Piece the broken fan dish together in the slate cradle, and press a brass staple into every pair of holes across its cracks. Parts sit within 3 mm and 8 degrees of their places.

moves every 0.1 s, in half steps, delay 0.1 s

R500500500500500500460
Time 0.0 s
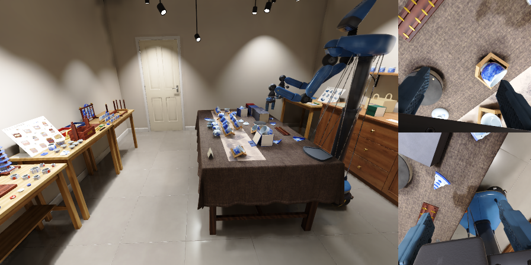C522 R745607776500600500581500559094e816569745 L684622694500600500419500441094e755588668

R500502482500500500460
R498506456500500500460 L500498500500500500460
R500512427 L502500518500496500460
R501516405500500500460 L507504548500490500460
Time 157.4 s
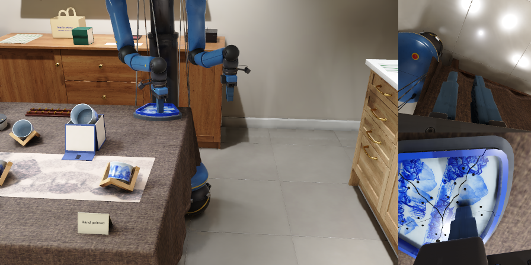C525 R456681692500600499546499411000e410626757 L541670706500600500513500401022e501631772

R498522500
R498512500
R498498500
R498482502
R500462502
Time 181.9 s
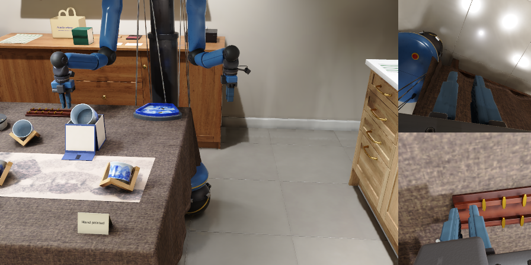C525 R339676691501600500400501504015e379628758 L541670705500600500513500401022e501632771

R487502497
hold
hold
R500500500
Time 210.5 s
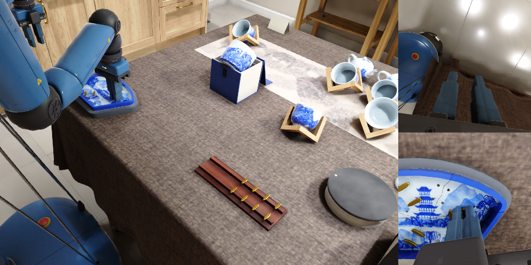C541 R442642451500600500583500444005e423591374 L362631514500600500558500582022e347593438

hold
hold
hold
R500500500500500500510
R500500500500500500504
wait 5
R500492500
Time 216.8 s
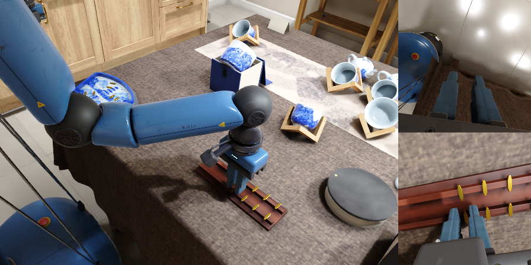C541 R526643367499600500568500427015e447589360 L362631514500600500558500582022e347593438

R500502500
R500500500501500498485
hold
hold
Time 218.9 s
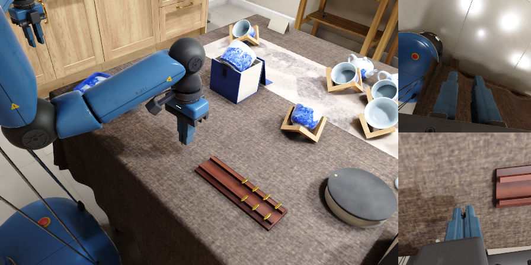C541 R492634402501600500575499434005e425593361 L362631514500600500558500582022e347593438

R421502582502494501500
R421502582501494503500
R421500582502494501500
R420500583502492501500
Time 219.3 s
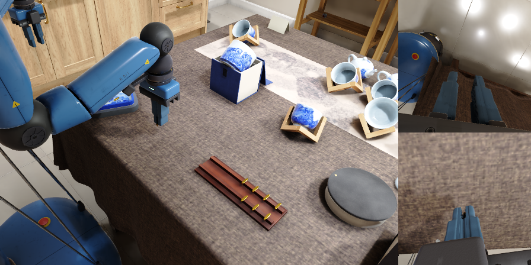C541 R475635420500600500578499438005e423593362 L362631514500600500558500582022e347593438

R420500583502492501500
R423500583502494501500
R421504582502494501500
R424508581501494503500
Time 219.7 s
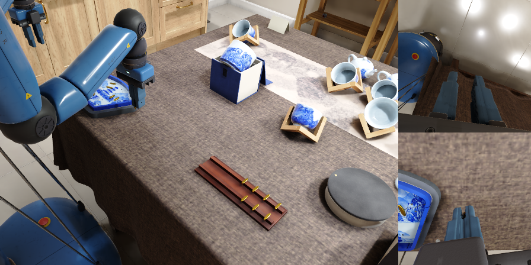C541 R458635438501600500581499442005e424592367 L362631514500600500558500582022e347593438

R435512569501494503500
R451512553502496501500
R472508529
hold
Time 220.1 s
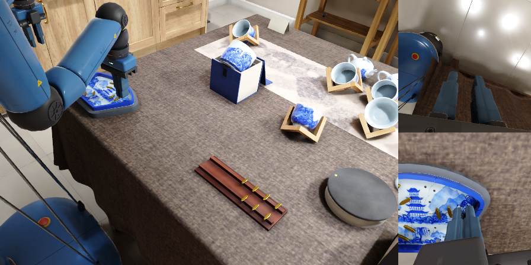C541 R447637449500600500583500444005e424591373 L362631514500600500558500582022e347593438

hold
hold
R500500500
hold
hold
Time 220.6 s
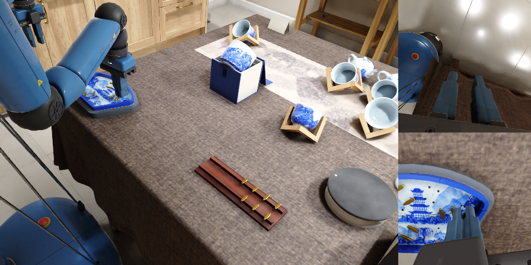C541 R447637449500600500583500444005e424591374 L362631514500600500558500582022e347593438

R500508500
R502514501
R502516501
R500516500
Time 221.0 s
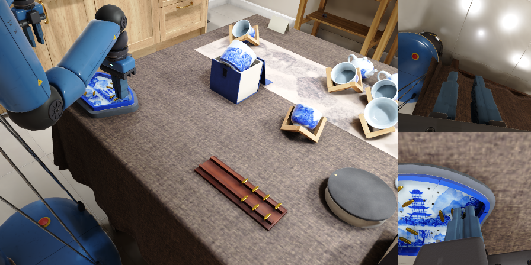C541 R447639450500600500583500444005e424591374 L362631514500600500558500582022e347593438

R498514499
R500510500
hold
hold
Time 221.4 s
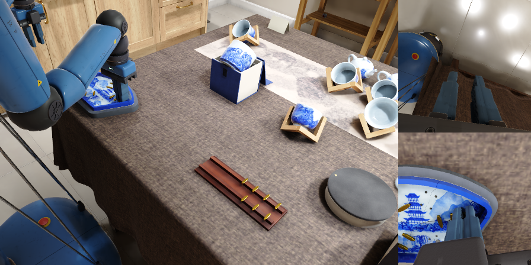C541 R447642450500600500583500444005e424591373 L362631514500600500558500582022e347593438

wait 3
R500500500498500499510
R500500500498500499504
hold
hold
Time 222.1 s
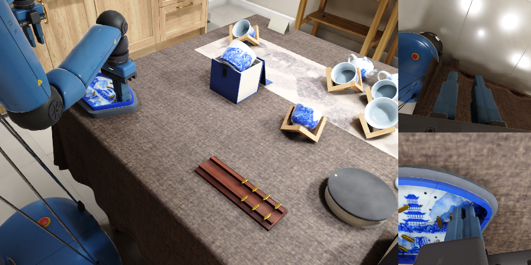C541 R447642450500600499583499444015e424591374 L362631514500600500558500582022e347593438

hold
hold
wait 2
R498492499
R497486501500500500492
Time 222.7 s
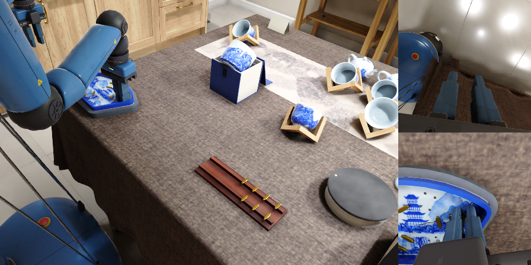C541 R447642450500600500583500444008e424591374 L362631514500600500558500582022e347593438

hold
hold
hold
hold
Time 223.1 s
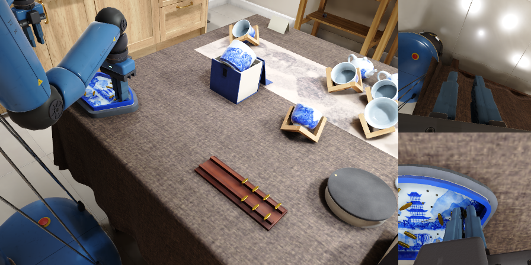C541 R446640450500600500583500444000e424591374 L362631514500600500558500582022e347593438

hold
hold
R496502499
R494508498
R496516499
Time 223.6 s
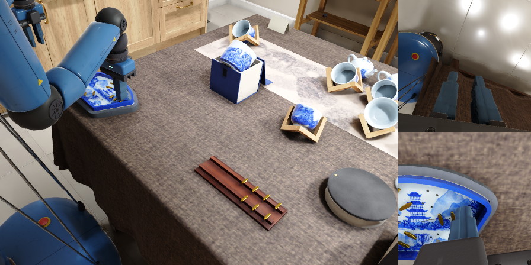C541 R446641450500600500583500444000e424591374 L362631514500600500558500582022e347593438

R498520499
R500524500
R500532500
hold
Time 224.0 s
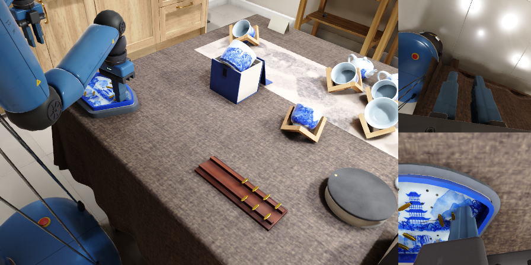C541 R446642450501600500583499444000e424591374 L361631513500600500558500582022e347593438

hold
hold
hold
R500522500
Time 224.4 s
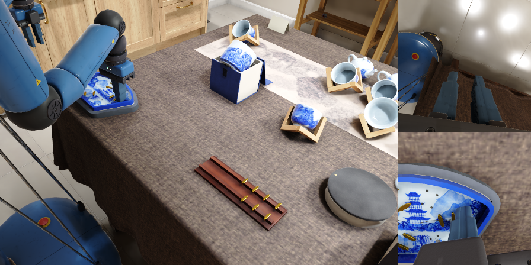C541 R446642450501600499583499444000e424591374 L361631513500600500558500582022e347593438

R500512500
R497498505
R493482510
R491464516
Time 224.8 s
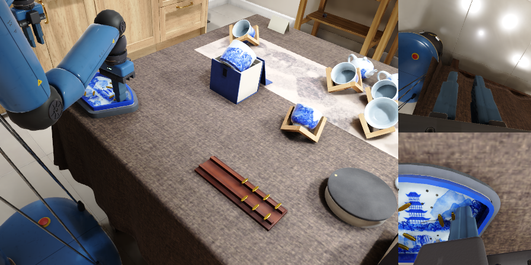C541 R445641450500600499583499444000e424591375 L362631514500600500558500582022e347593438

R491456513
R493466507
R503480499502500501515
R524492480
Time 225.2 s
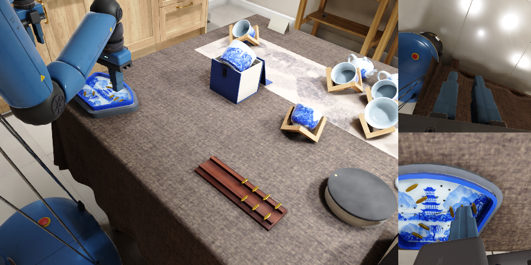C541 R444634453500600500583500444000e424591377 L362631514500600500558500582022e347593438

R546500459500504500500
R565504441500506500500
R580506427500506500500
R586504421498506499500
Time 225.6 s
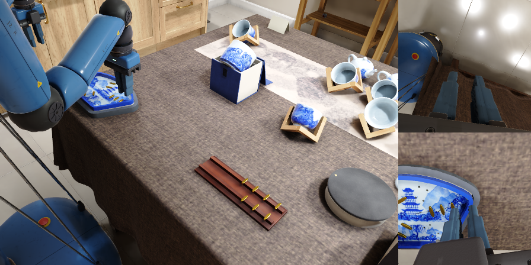C541 R455634443500600500581501442015e425592369 L362631514500600500558500582022e347593438

R588502422498506499500
R588502422498506499500
R588500422498506499500
R586500421498506499500
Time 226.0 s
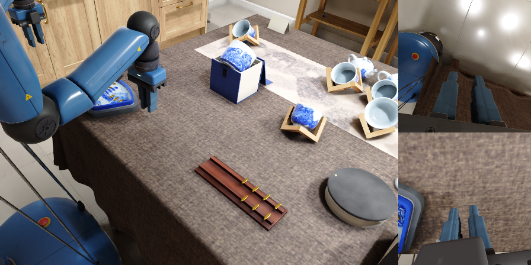C541 R475634425500600500579500438015e425592365 L362631514500600500558500582022e347593438

R588500420500506500500
R589500421500506500500
R588500422498506499500
R588500422498506496500
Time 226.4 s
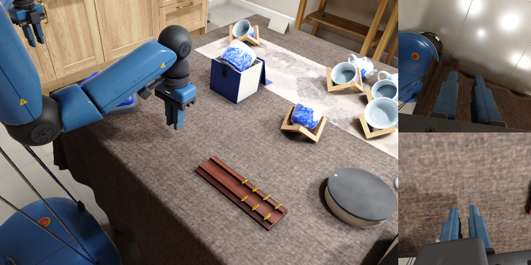C541 R494634408499600501576501435015e430592364 L362631514500600500558500582022e347593438

R588500422498506499500
R591500422498506499500
R591500422498508499500
R589506421498508499500
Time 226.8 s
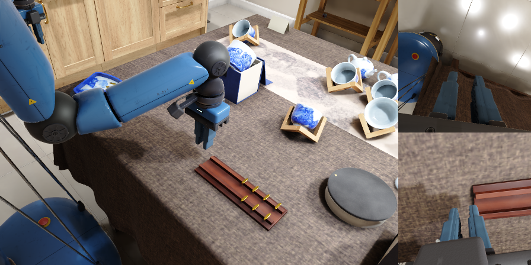C541 R513634390499600500572501431015e441590365 L362631514500600500558500582022e347593438

R587512424498506499500
R574516435499504497500
R557516449499504497500
R533510474
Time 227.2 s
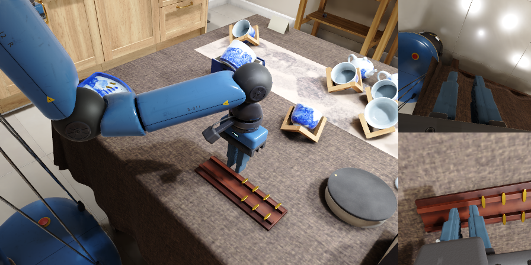C541 R530637375500600500569501428015e452587362 L362631514500600500558500582022e347593438

R510504492
R500500500
hold
hold
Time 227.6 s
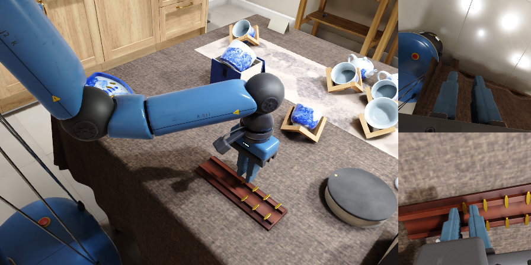C541 R532638373500600500569500427015e453586362 L362631514500600500558500582022e347593438

hold
R500512500
R498522499
R498522499500502500500
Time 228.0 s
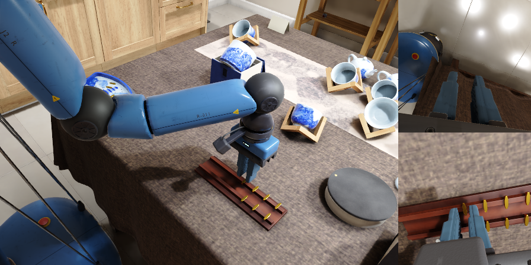C541 R532640373500600500569500427015e453586362 L362631514500600500558500582022e347593438

R500516500
R500508500500500500500
hold
hold
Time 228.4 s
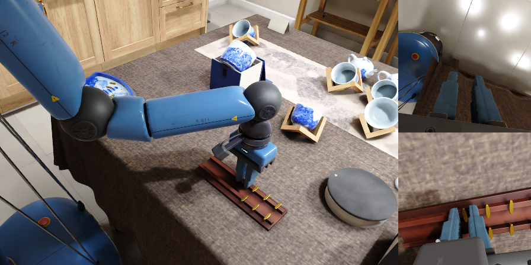C541 R532643372500600500568500427015e453586362 L362631514500600500558500582022e347593438

R500500500500500500485
hold
hold
hold
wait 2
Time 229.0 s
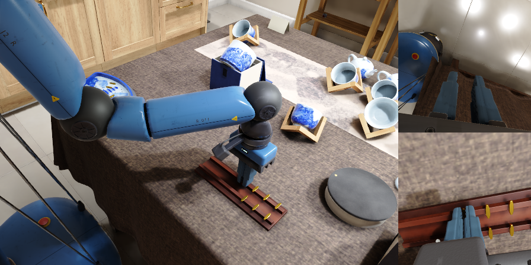C541 R532643372500600500568500427005e453586362 L362631514500600500558500582022e347593438

hold
hold
R500484500
R496468502
R477462518
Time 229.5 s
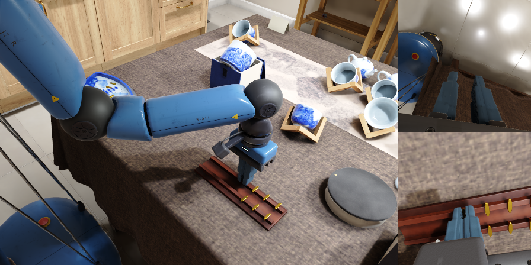C541 R532639373500600500568500427005e453587362 L362631514500600500558500582022e347593438

R455464540500502500500
R436476558500504500500
R419492568
R413500573501504503500
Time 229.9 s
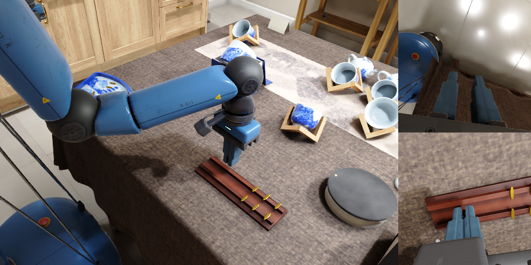C541 R519634384501600499567499426005e442590364 L362631514500600500558500582022e347593438

R414502574
R415502573502504501500
R415500573
R414500574502504501500
